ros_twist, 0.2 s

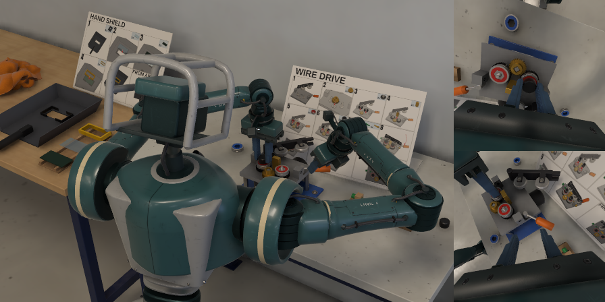R 515 -162 154, 31 49 -82, 85 -53 0, 45. L 531 11 134, 0 0 -100, 16 99 0, 27. Base. Camera -995 -629 1268, 74 37 -56, 41 -91 -6

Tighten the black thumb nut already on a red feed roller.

right_twist: {linear: {x: 0.000, y: 0.000, z: 0.000}, angular: {x: 0.00, y: 0.00, z: 0.00}}
right_gripper: {position: 0.045}
left_twist: {linear: {x: 0.000, y: 0.000, z: 0.000}, angular: {x: -0.03, y: -0.01, z: -1.58}}
left_gripper: {position: 0.014}
cmd_vel: {linear: {x: 0.000, y: 0.000}, angular: {z: 0.00}}
